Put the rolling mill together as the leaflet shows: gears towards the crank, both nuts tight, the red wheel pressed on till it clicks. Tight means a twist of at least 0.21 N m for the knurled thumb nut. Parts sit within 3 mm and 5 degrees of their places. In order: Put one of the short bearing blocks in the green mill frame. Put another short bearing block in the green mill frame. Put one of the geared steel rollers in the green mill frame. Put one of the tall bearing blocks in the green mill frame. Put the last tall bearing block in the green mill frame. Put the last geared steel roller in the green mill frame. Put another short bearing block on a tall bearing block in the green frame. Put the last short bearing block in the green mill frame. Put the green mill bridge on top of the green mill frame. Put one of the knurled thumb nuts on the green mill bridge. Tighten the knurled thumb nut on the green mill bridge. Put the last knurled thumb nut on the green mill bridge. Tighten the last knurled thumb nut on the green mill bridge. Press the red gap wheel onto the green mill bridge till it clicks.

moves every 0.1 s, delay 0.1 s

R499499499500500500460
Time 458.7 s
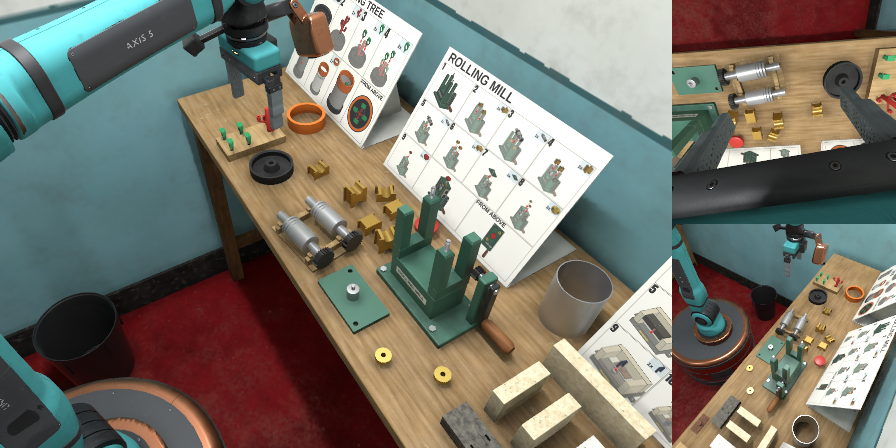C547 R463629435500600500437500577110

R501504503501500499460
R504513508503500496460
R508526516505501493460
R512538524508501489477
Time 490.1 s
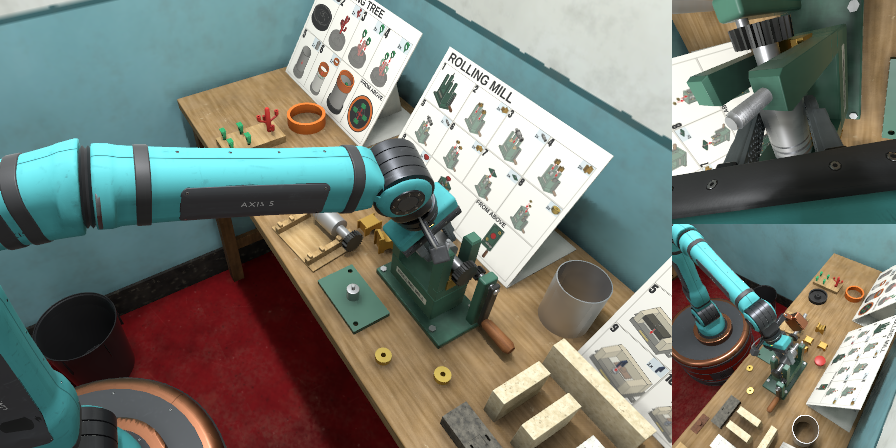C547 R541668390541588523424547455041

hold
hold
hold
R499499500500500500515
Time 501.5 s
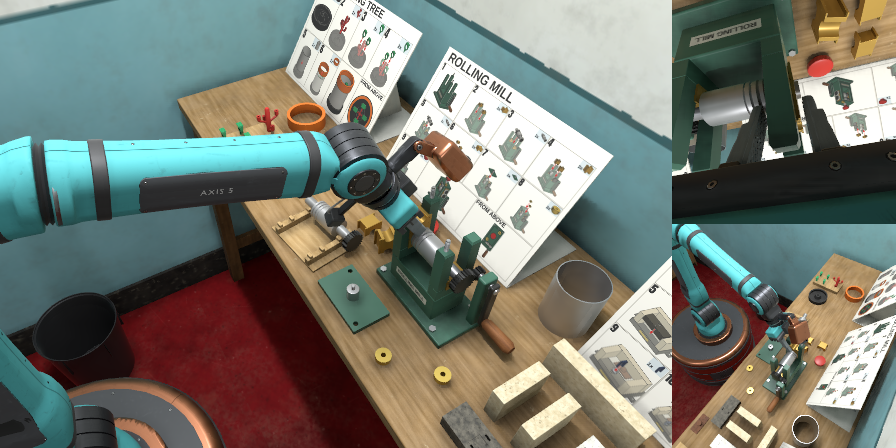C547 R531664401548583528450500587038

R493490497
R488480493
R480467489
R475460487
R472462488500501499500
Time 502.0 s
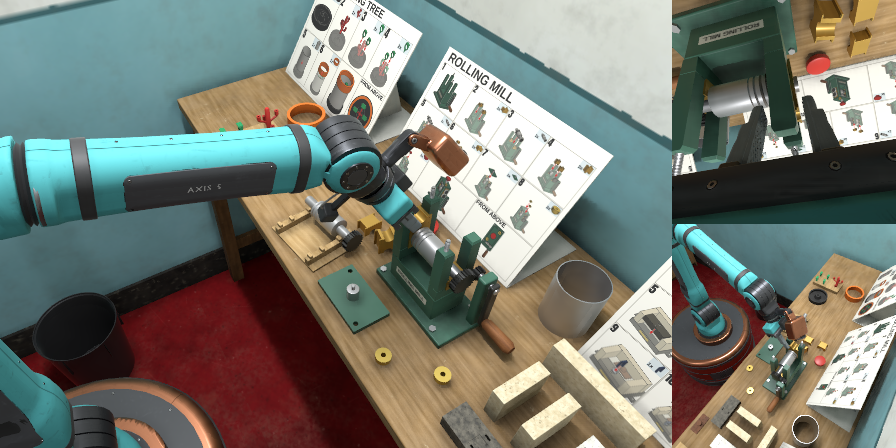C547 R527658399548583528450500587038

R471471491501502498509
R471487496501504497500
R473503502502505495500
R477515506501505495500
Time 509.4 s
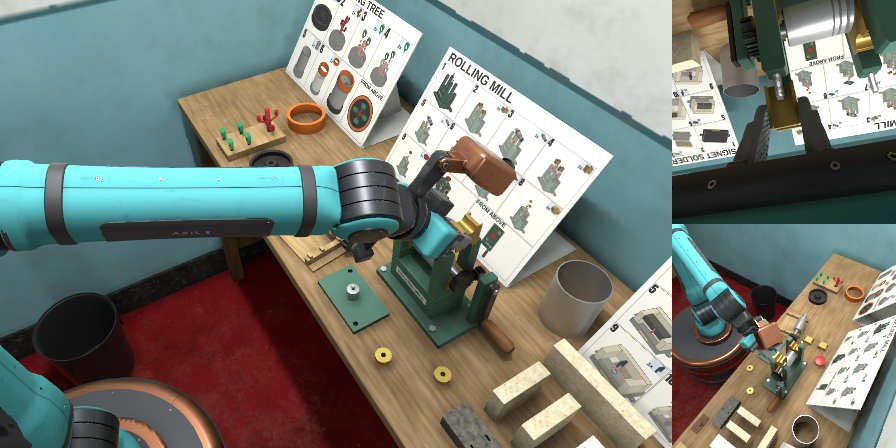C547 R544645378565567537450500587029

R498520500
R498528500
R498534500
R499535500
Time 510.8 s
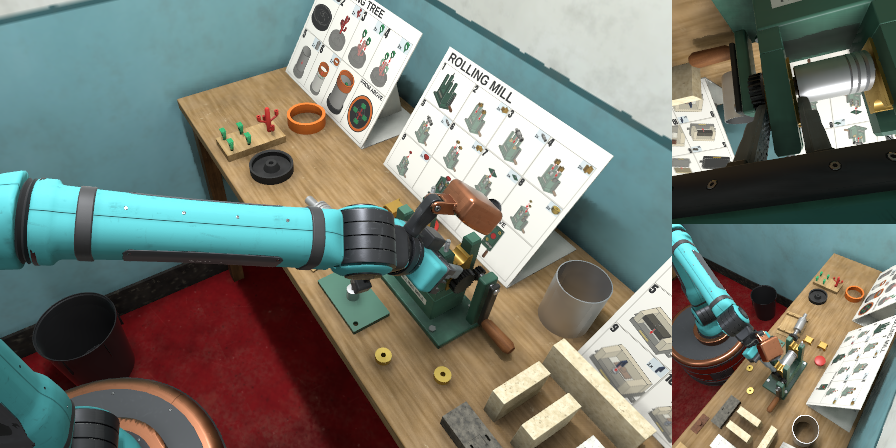C547 R544663378564567537450500586029

R499499500500500500509
hold
R499499500
hold
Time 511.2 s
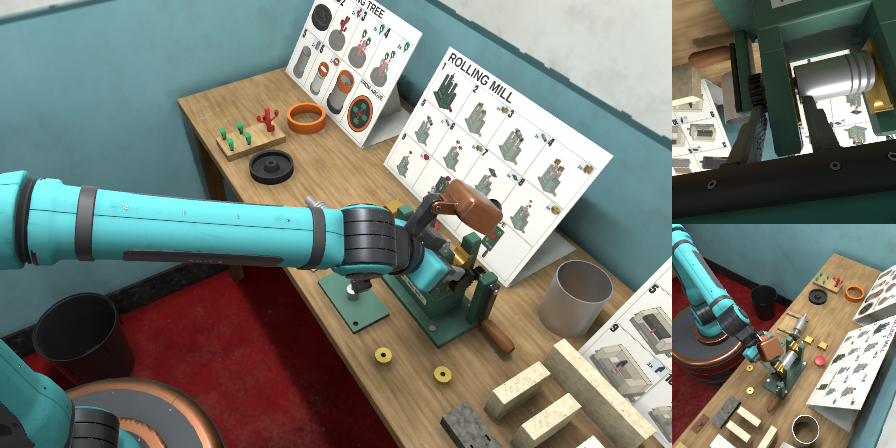C547 R544663378564567537450500586038

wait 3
R490494495
R481490490
R469484485501501500500
R463483485502502501512
R464488494504505504500
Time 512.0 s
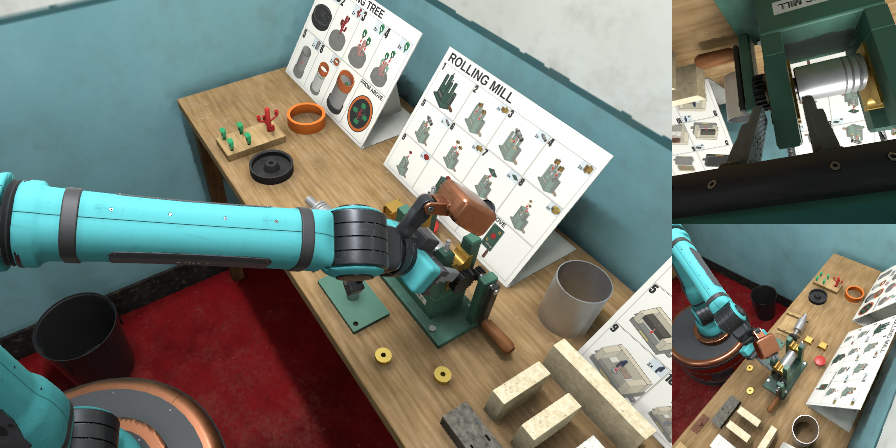C547 R540661375564567537450500586038

R467496507507509508500
R467506524512515513500
R464512537516520518500
R459517546519525521500
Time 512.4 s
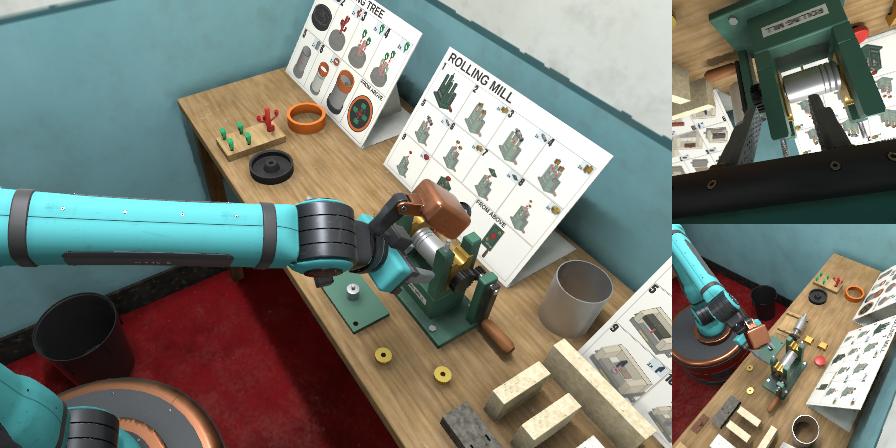C547 R529659376563569537457491590050

R456519551520528523500
R455519554520530524500
R454519554520531524500
R454520554519532524500
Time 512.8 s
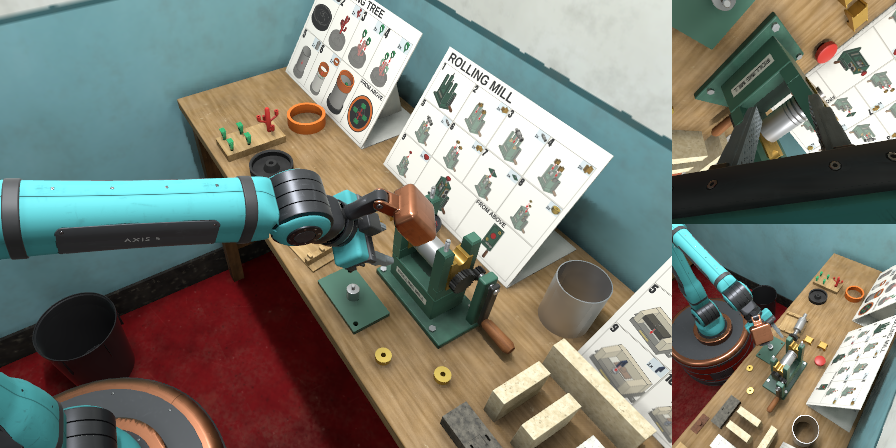C547 R516665391556575535489465593050

R454520554518533524500
R455520555517534523500
R456520555517534523500
R460522552515532521500
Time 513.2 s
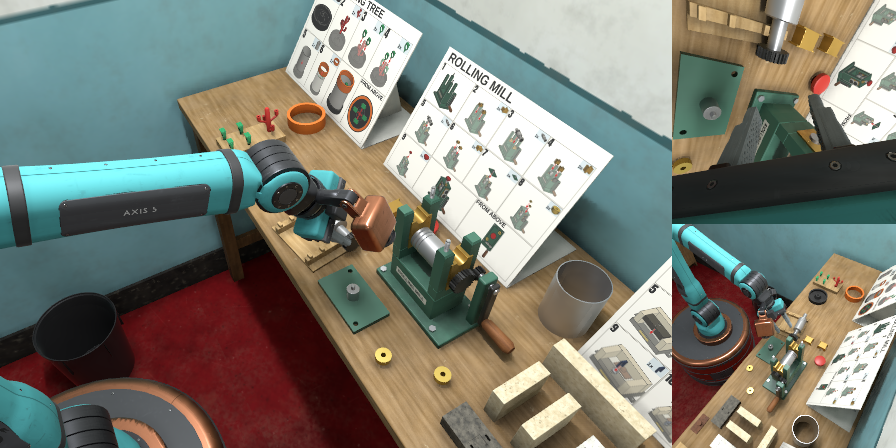C547 R502672407548582532531450581050

R466524548513528519500
R478525537509521514500
R489524527506513509500
R497517515503507505500
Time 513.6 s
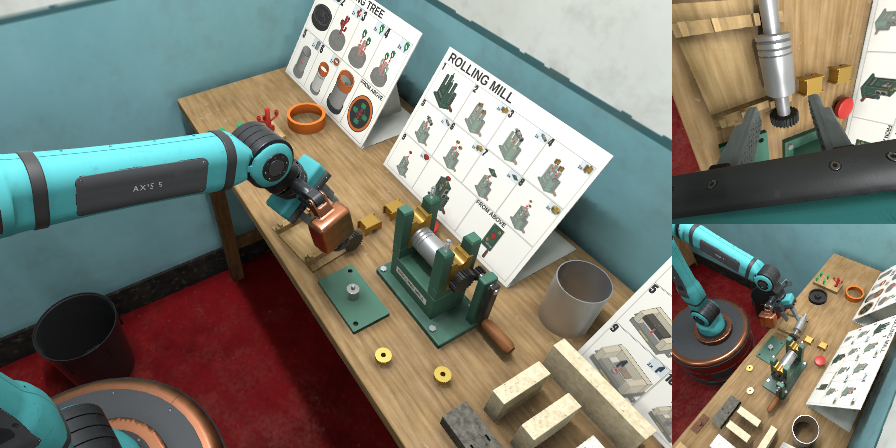C547 R491679423541586530564450558050

hold
hold
hold
hold
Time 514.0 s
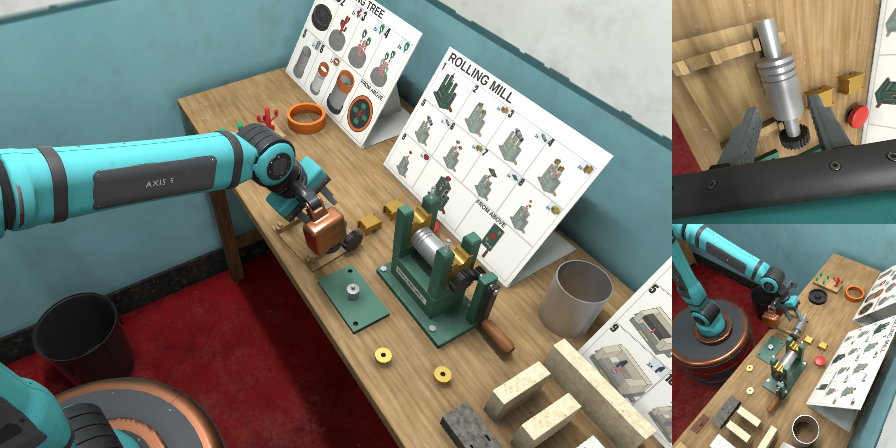C547 R491684427539587529569451553050

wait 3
R500499499
hold
hold
R503507502500499500500
R506515504
R510524507
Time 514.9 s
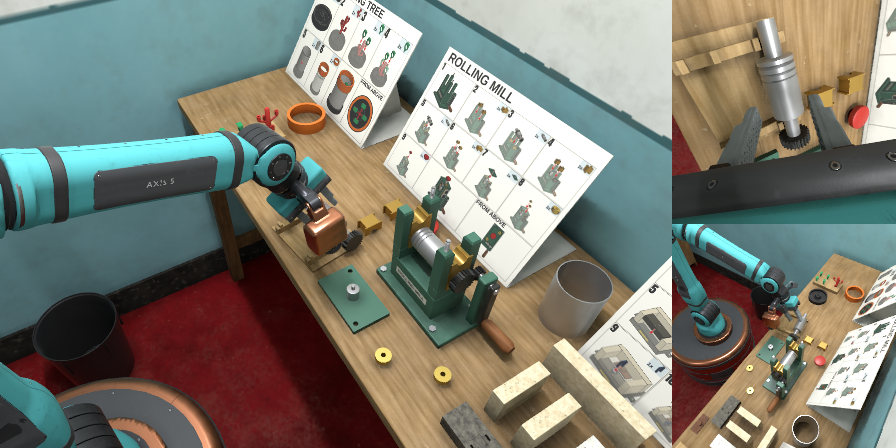C547 R491684427539587529569451553050

R512527508
R511525508
R508519506
R505512504
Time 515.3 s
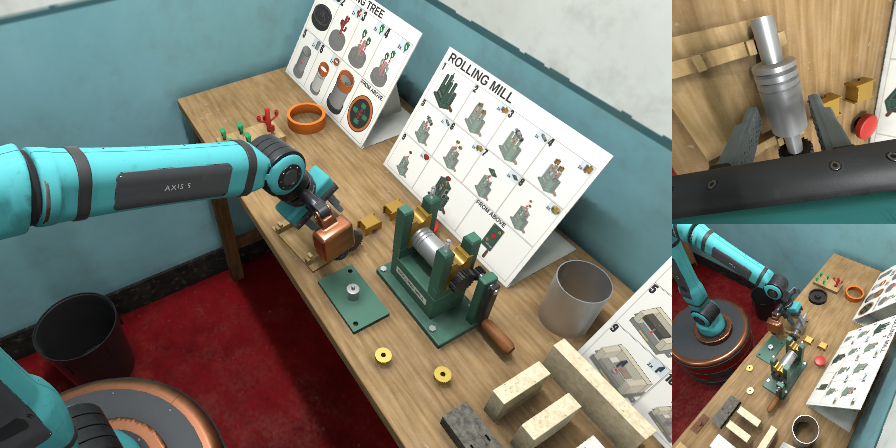C547 R494692429538588530569452554050

hold
hold
hold
R500499500500500500460
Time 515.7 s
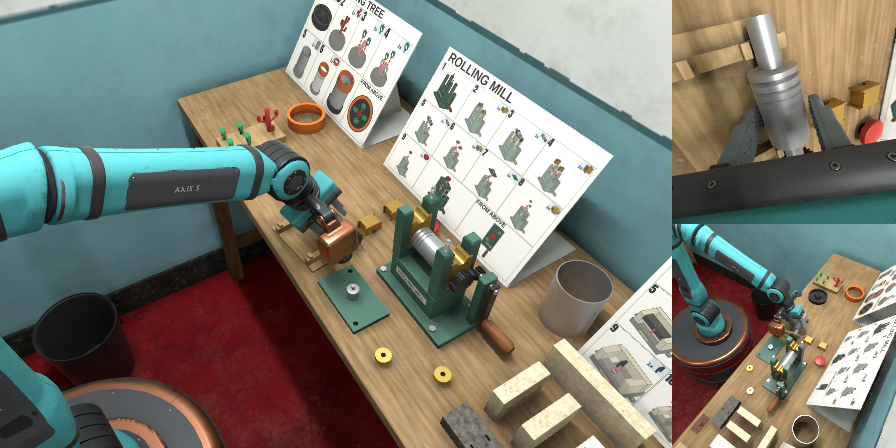C547 R496695430538588530569452554050

R500499500500500500460
R500499500500500500460
R499500499500500500490
R499500499500500499490
R499499499500500499490
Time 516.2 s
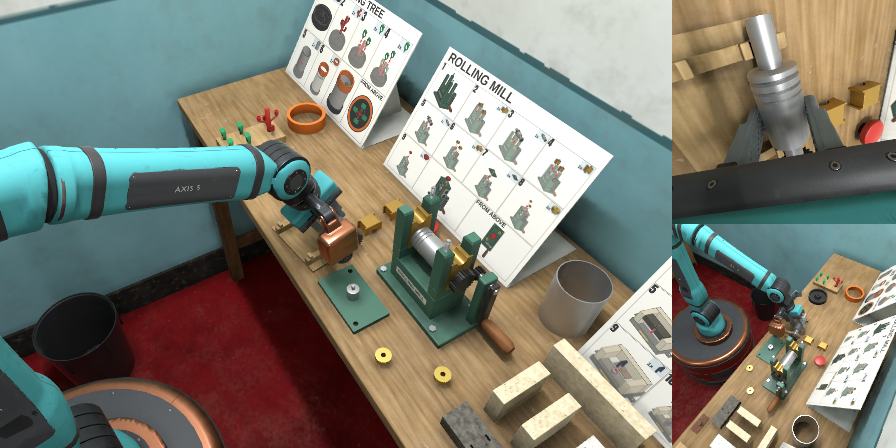C547 R496695430538588530569452554041

hold
R499500500500500500500
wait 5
R500487499
R501474498
R504455496
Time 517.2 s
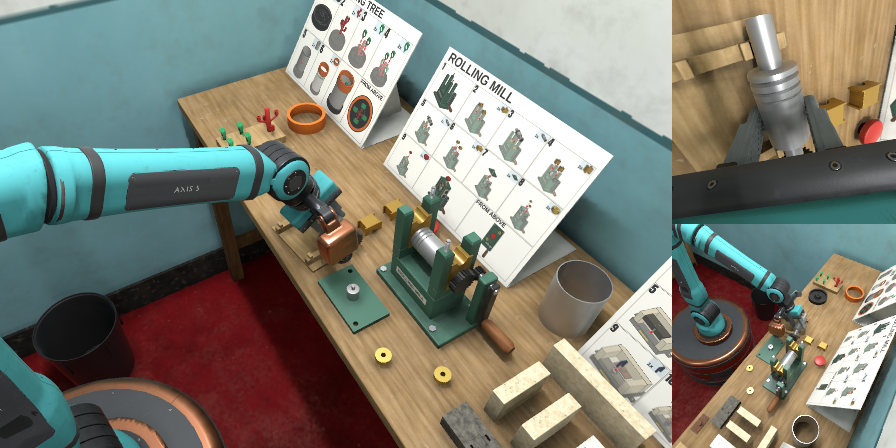C547 R496695430538588530569452554041

R506439493
R509427489500501499500
R513423486
R517422483501502500500
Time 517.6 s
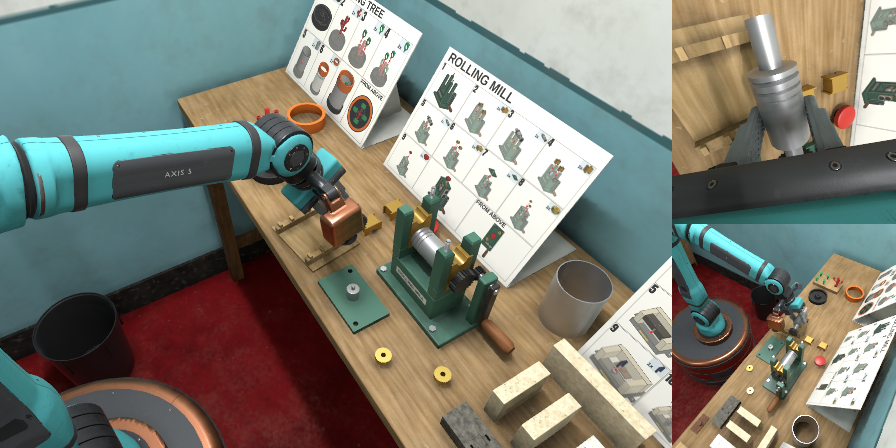C547 R498678428538588529569452554041

R520423480501502500500
R525426476501502499500
R529429472500503499500
R535436467500503499500
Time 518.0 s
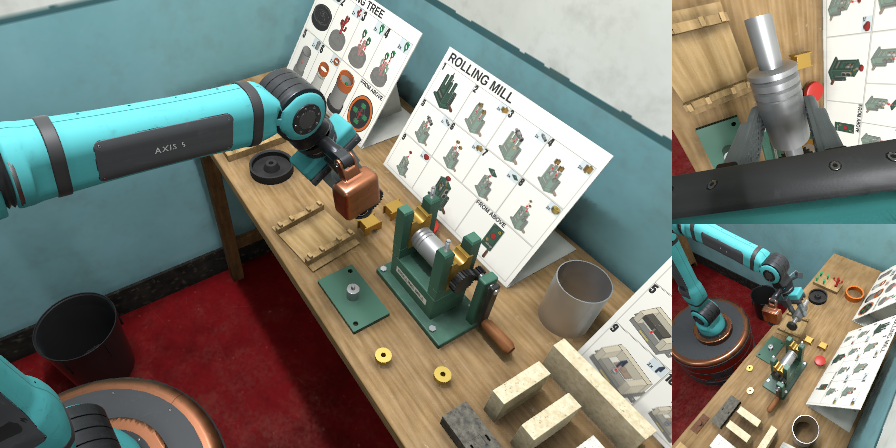C547 R504656422538588529571452552041

R540443463500504499500
R543456460500504499500
R543467460501504499500
R538480464
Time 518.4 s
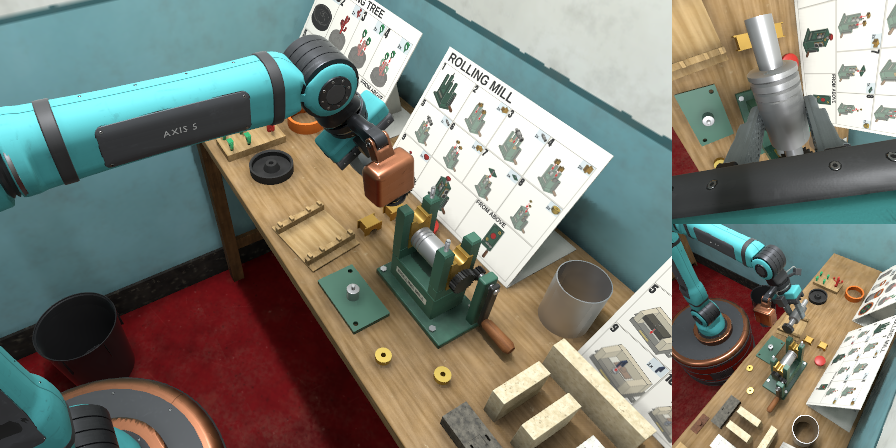C547 R517640411539588527572452550041

R534488468500503499500
R535494466500504499500
R539496462500504499500
R542500460500504500500
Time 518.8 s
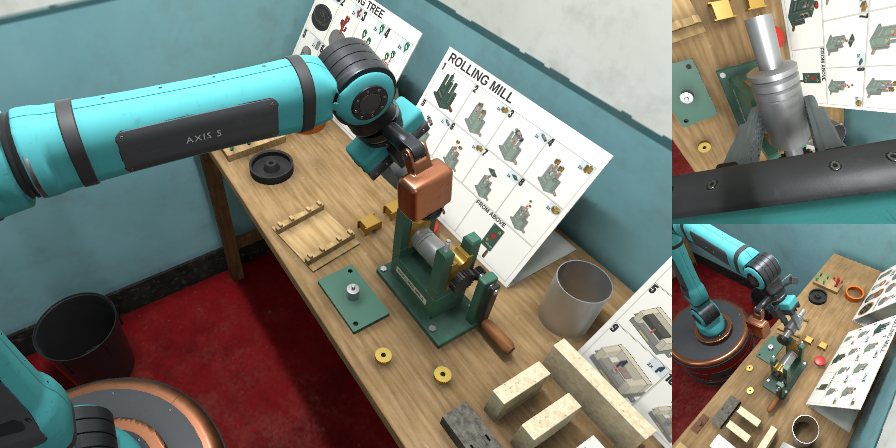C547 R528637401541588526574452547041

R540504462500504500500
R529513472
R517522483
R505528492
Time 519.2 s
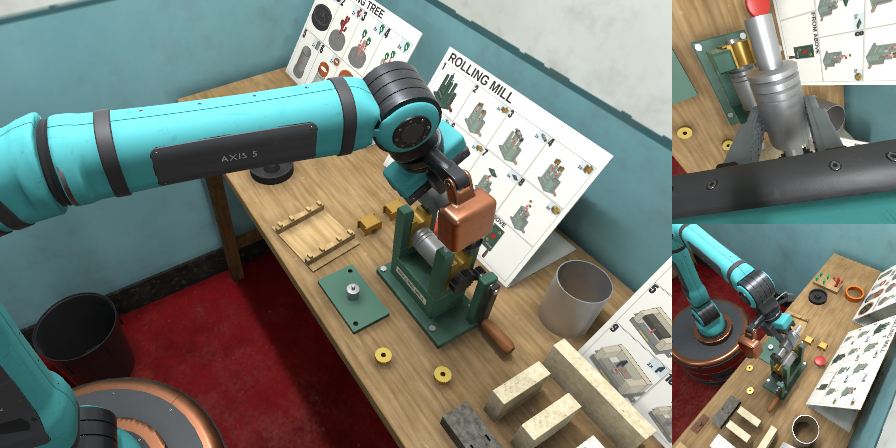C547 R541640390541588525576452544041

R500527497
R498519499
hold
hold
